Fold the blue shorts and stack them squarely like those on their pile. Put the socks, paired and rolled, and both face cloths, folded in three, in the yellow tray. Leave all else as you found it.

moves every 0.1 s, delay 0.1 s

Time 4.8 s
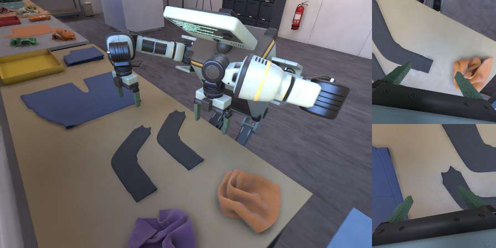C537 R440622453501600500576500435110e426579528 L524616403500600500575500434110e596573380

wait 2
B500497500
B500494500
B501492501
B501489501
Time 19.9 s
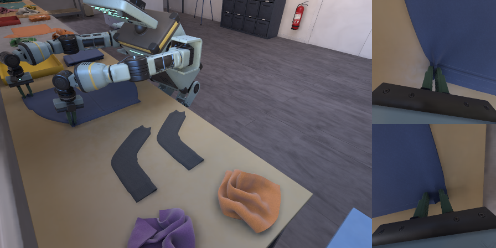C537 R277654514500600500422500437022e326598573 L367654453489599491577514562008e448591469

R501504502500500500494
R501504502
R501504501500500500494
R501504501
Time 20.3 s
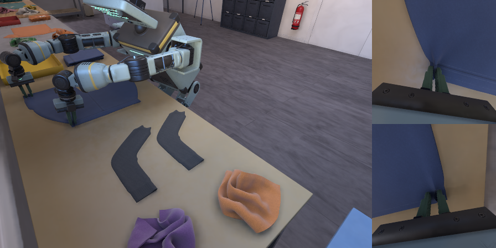C537 R277654515500600499422500437012e325597576 L367654453489599491577514562008e448591469

R501504502501500500494
R501504502501500500494
R501504502
hold
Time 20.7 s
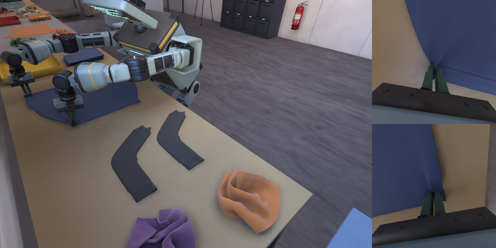C537 R278653515500600500422500437005e324597577 L367654453489599491577514562008e448591469

hold
R499504501500500500490
hold
hold
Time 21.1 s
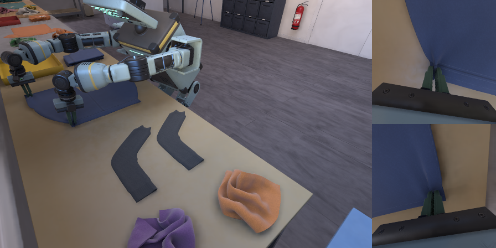C537 R278653515500600499422499437003e324597578 L367654453489599491577514562008e448591469

R500502501e499496501 L501503500
R503490504 L503495501
R507476507500500501500 L505486503500500500500
R511470509499500502500 L506481505
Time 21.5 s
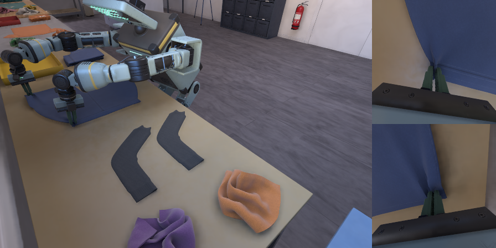C537 R279650516499600500422499437003e323595580 L367652453489599491577514562005e449591469

R513472510499500502500 L507483506499500501500
R513475510499500501500 L508486506
R513477510499500501500 L508487506
R514478511499500501500 L508487506
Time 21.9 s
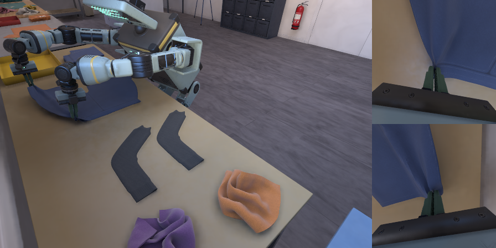C537 R285638521497600498422496438003e320589591 L370645456488599490577516562005e454586467

R514478511499500501500e498488521 L508487506500500501500e510488497
R514479511499500501500e499487519 L508489506
R514480511499500501500 L508489506
R514482511499500501500 L508490507499500500500
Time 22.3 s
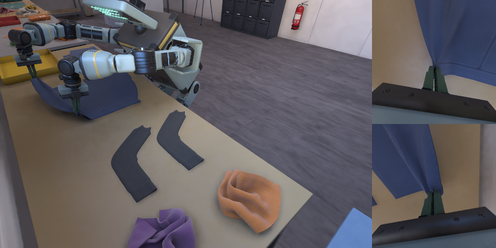C537 R291629526494600496422493438003e319584600 L374640459487599490577517562005e458581465

R514482511499499501500 L508489506
R514482511499499501500 L509489506499500501500
R514482511499500501500 L509490506
R515483511499500501500 L508490506
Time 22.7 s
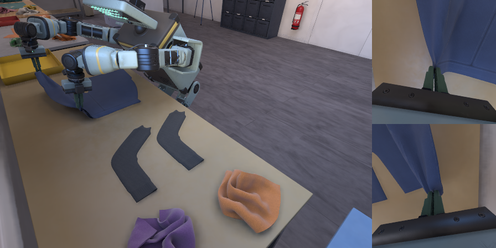C537 R297621530492600494423490437003e318581607 L377635461485598488577519561005e462578464

R515483512499500501500 L508491507500500500500
R514483512499500501500 L508491507
R515483512499500502500 L509490506499500501500
R516484512499500502500 L509491507
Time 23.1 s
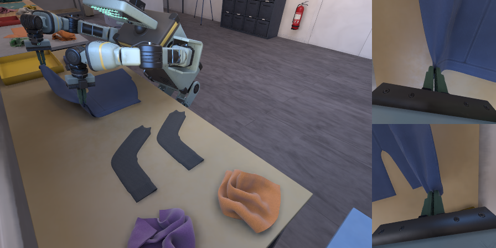C537 R302615535491599492423488438003e318579614 L381631464485598488577519561005e465575463

R516485512499500501500e503493515 L509492507
R515485513499500501500 L509491507500500500500
R516484513499500501500 L510491508
R517484513499500501500 L510491508499499501500
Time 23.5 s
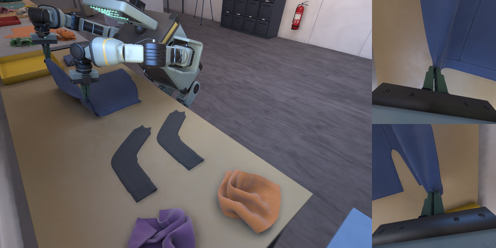C537 R309608541488599490423485438003e319577620 L384627467484598487576521561005e469572462

R518485514499500501500 L510491508
R519485515499500501500 L510491508
R519486515499500501500 L511492508500500500500
R520486516499500501500 L512493509500500501500
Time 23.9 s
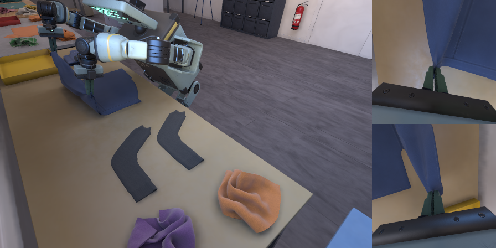C537 R317601547486598489423482438003e320576625 L389623471483598486576522561005e473570462

R521487516499500502500 L512493510e511492500
R522489517 L513493510499500500500e510491501
R522491518499500501500e501503509 L513495510499500500500e510493500
R523495519499500501500e501505511 L514497510
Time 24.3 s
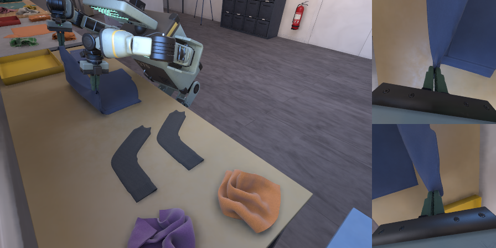C537 R327595555484598487424479439003e322575630 L395620476482597485576524561005e478567462

R524499519499500501500 L514499511500500501500
R525503519499500501500 L514502511
R524507518499500501500e501507510 L513504510499500501500
R522511517499500502500e500509510 L512506510
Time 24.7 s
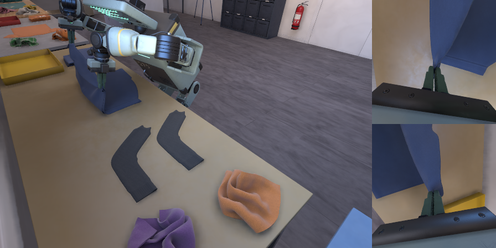C537 R338595563481597485424476439003e322576636 L401620480480597485575525561005e483566461

R519512516 L511507509
R512508510 L507505505
L503502501
hold
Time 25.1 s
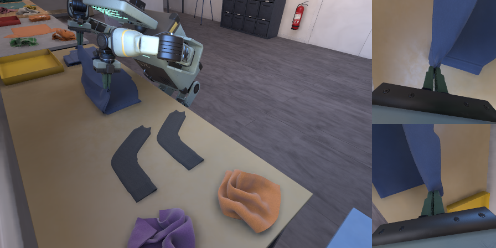C537 R344599569480597484425474440003e323579639 L405622483480597484575526561005e486566461

L500500500
hold
hold
L500500499
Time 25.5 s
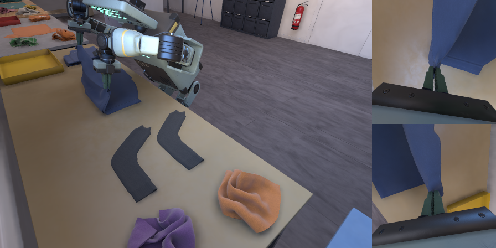C537 R344599569480597484425475440003e323579639 L405622483480597484575526561005e486566461

R499499498 L499500498 B499500499
R498499497 L499500497 B497500499
R498500496500499500500 L500499497 B496500498
R498500495 L500499496499499500500 B496500498
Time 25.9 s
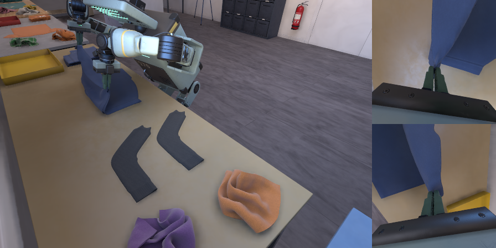C537 R344599569480597484424475440003e323579640 L404622483480597484575525561005e486566461

R497500494 L499500495 B495501497
R496500492500499501500 L498500493500499500500 B494501497
R496499492 L498500493 B492500496
R495499491500499500500 L498499492500499500500 B491500496
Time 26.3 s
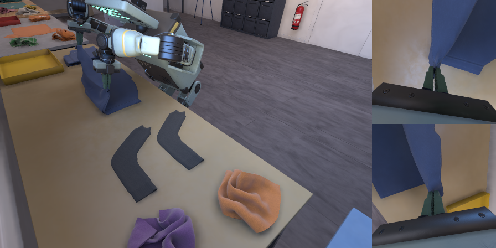C537 R344599568480597484425474439003e324579640 L405622483480597484575526561005e486566462

R495500490 L498499492 B491501495
R494500488500499500500 L498500490500499500500 B490501495
R494500487 L497501488 B489501494
R493500487500499500500 L497500489500498500500 B489501494
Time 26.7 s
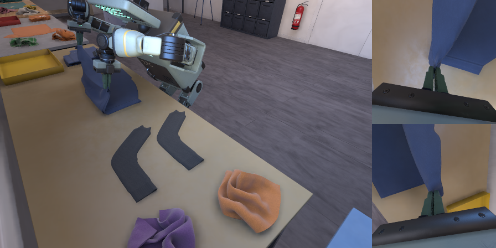C537 R344599568480597484425475439003e327578642 L405622483480597484575525561005e487567464

R493499486499498501500 L497499489 B488500494
R492499484499498501500 L497500487 B487500494
R492500484500498500500 L496500487499499501500 B486501493
R492500483 L496499486499498501500 B486501492
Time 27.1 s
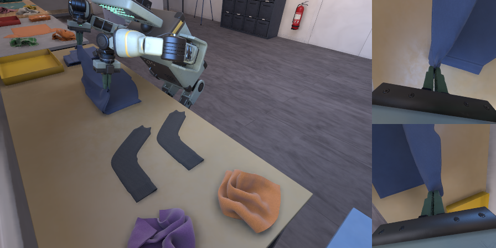C537 R344599568480597484425474439003e330577644 L405622483480597484575525561005e489568467

R492499483500499501500e499495488 L496499485500498500500e500499501 B485501492
R491500482500498501500e499495489 L496500485500498500500 B485501492
R491499482 L496499486 B485501492
R491499481500498500500 L496500485500498500500 B484501492
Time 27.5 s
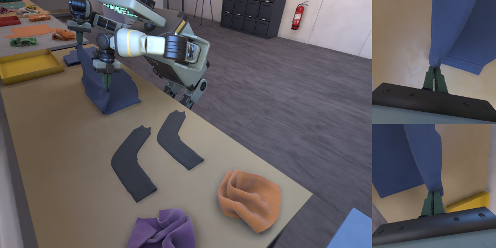C537 R344599568480597484425474439003e335576646 L404622483480597484575526561005e490569472

R490500481500498500500 L496501484500498500500 B483501492
R490500481499498500500 L496499484500498500500 B483501491
R490500480499498500500 L496499483500498500500 B483501491
R490500480 L496500484499498500500 B483501491
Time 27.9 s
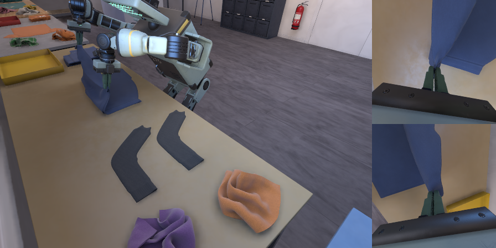C537 R344599568480597484425474439003e341575648 L405622483480597484575525561005e491570476

R490500480500498501500 L496500483499498500500 B483501491
R490499480500498501500 L495499483 B483501491
R491499480500498500500 L495499484500498501500 B483501492
R490500480500498500500e501496485 L495500484 B483501492
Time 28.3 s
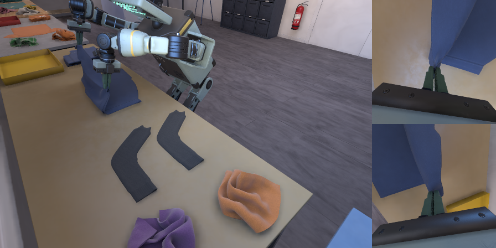C537 R344599568480597484425474439003e347575649 L405622483480597484575526561005e492571481

R490500480 L496500484500498500500 B483501491
R490499481500498501500 L496500484 B484501491
R491500481 L496499485500498500500 B484501492
R491500481499498500500 L496500485 B484501492
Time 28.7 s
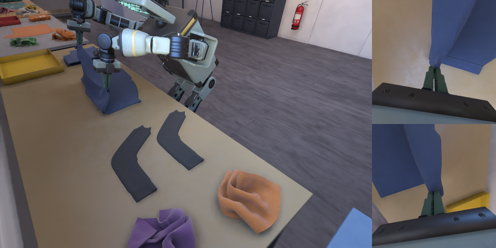C537 R344599568480597484425474439003e353573650 L405622483480597484575526561005e492573485

R491500482 L496500485499498500500 B484501492
R491499483500499501500 L496499485 B485501492
R492500483500498501500 L496499486500499500500 B486501492
R492500483500498500500 L497500486500498500500 B486501493
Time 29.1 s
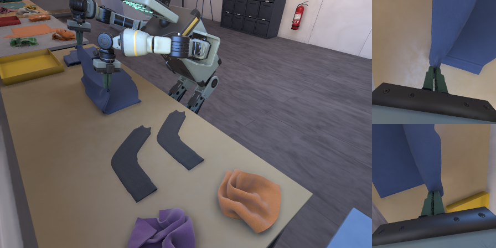C537 R344599568480597484425474439003e360573650 L405622483480597483575526561005e492574490

R492500485 L497500487 B487501493
R493499486500499500500 L497500488500499501500 B487501494
R493499486 L497500489500499501500 B488501494
R493500486500499501500e504495487 L497500489500498500500 B489501494
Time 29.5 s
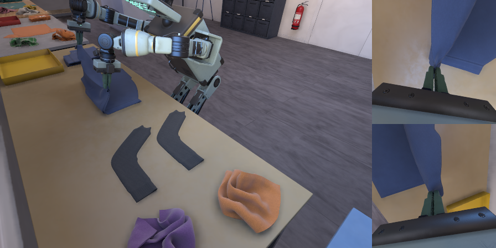C537 R344599568480597484425475439003e366573649 L405622483480597484575526561005e493575494

R494500488500498501500 L497499490 B490501494
R494500489 L497500491 B490500495
R495500490 L498500492499499500500 B491500496
R495499491500499500500 L498500493 B492501496
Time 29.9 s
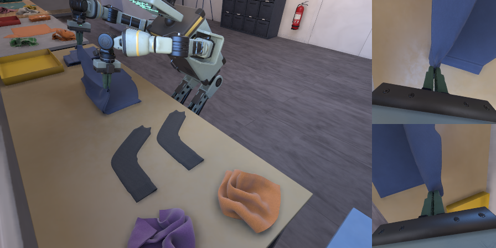C537 R344599568480597484425474439003e371572648 L405622483480597484575526561005e492575498

R496499492 L498500493500499500500 B494501497
R497500493 L499500494 B494500497
R497500494 L499500495 B495500497
R497500497 L499499497 B496500498
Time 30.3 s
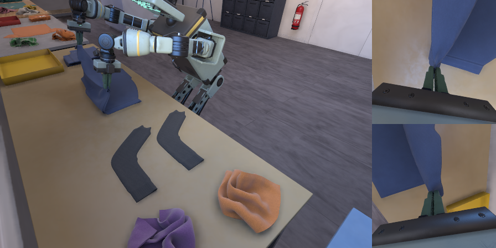C537 R344599568480597484425474439003e375572647 L405622483480597484575526561005e492576500

R498500497 L499500497 B497500499
R499500497500499500500 L500501498500499500500
L500500499
R500500500
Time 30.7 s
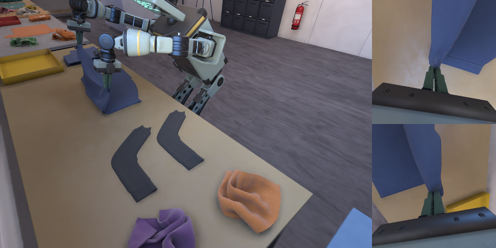C537 R344599568480597484425474439003e377572647 L405622483480597484575526561005e492576501

hold
hold
hold
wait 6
R506504507499500501500 L503502504499500501500
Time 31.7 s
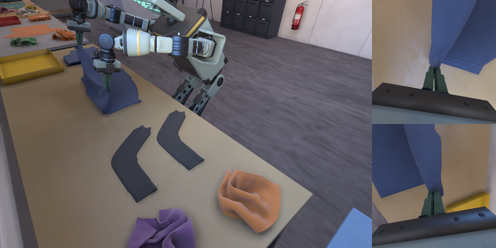C537 R344599568480597484425474439003e377572647 L405622483480597484575526561005e492576501

R513509514499500502500 L506505508498501503500
R516511516499500502500 L509505509497501503500
R517512514498500502500 L509506508497500503500
R515512512 L508507506498499503500
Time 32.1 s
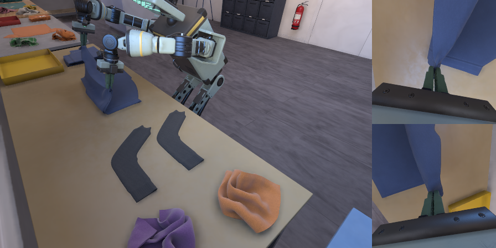C537 R349602573478596482426472440003e374574655 L407624486477595481575530559005e497576499

R514512512499500501500 L509507506498500503500
R514512511499500502500 L509507506497500503500
R514512511498500502500e498503518 L508507506497500503500
R514512511498500502500 L507506505498500503500
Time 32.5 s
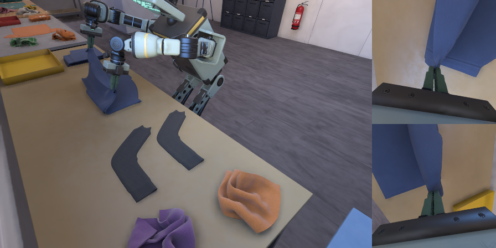C537 R355607578475595480426468440003e372577663 L411627489472593477573536558005e503577496

R513512511 L508506506498500503500
R513513510499500501500 L508507506498500503500
R513513510499500502500 L507507505497500503500
R513513510499500502500 L507508505497500503500
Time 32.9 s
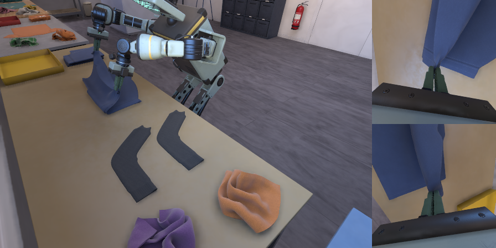C537 R361613583473594478427465441003e371579670 L414629491468591474571541557005e508577494

R512513510498500502500 L507508506497500503500
R512513510498500502500 L508508505498500503500
R512514510499500502500 L508507505498500503500
R512514509499500502500 L507507505498499503500
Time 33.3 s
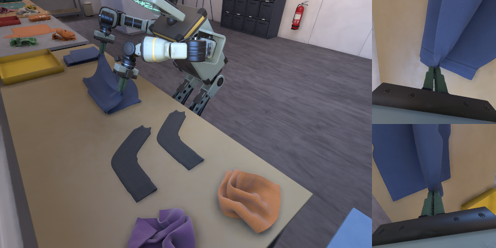C537 R366618586470592476428461442003e371582676 L417632493464589471569547555005e512579492

R512514509499500502500 L506508505497500503500
R512515510499500501500e501503510 L507509505497500503500
R512515510498500502500 L508509505497500503500
R512515510 L507509505497500503500e507502498
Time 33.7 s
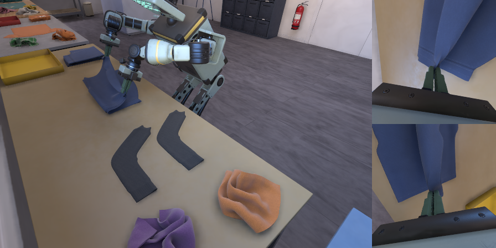C537 R372625591467591474429458443003e371584680 L420636496459585467566552553005e516581491

R512516509499500502500 L506509505497500503500e507501498
R512517509499500502500 L506509505498500503500
R512517509498500502500 L507510505498500503500
R512518509 L507510505497500503500
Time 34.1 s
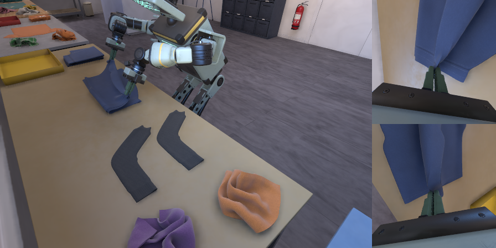C537 R377632595464589472431454444003e371587684 L423640499455582464564558551005e518582490

R511519509499500502500 L507510505497499503500
R511520509499500502500e498524506 L507511504497499503500
R510519508499500502500e498537503 L506511504498500503500
R505512506499500501500e500527503 L503507502499500502500
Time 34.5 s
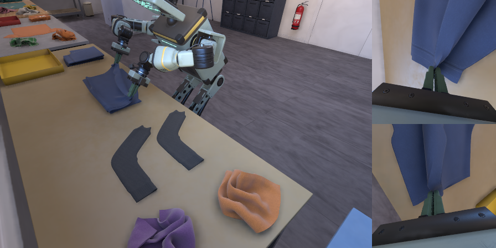C537 R382640599462587469432451445003e371594687 L426645501451578460561563549005e520585489

Re501508502
L501500500
hold
hold
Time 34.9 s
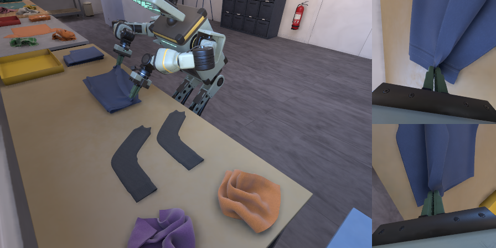C537 R383643601461587468432450446003e371601688 L427646502450577460560564548005e521586489

hold
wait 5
R500503499500500501500 L500501499497500502500
R499506499 L501502499495500505500
R498507499499500502500 L501503500495500506500
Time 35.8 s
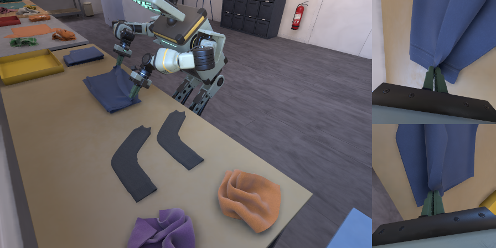C537 R383644601461587468433450446003e371601687 L427646502450576459559565548005e521587489

R497507499 L501502500495500506500
R497507498499500501500e500509501 L501502500495500506500
R498506498499500501500 L501502500496500506500
R499504499 L501501500497500504500
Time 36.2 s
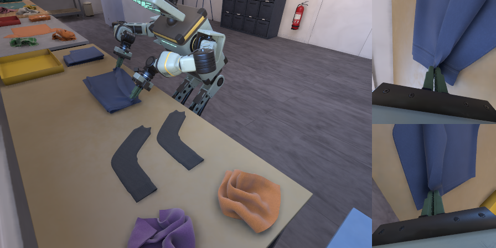C537 R382647600460586468433448446003e371604687 L427647502443568454553573543005e523590488

hold
hold
hold
R500500500500500500510 L500500500500500500510
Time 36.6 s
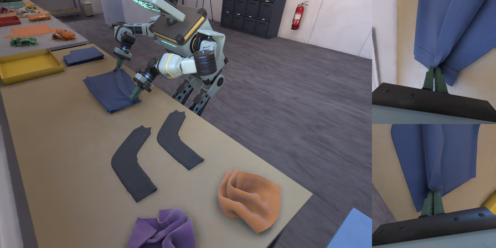C537 R382648599459585467434447447003e371605687 L428647502440564452550577540005e523591488

R500499500500500500517 L500499500500500500515
L500498500
R500498500500500500510 L500497500500500500510
R500498500 L500497500e498494501
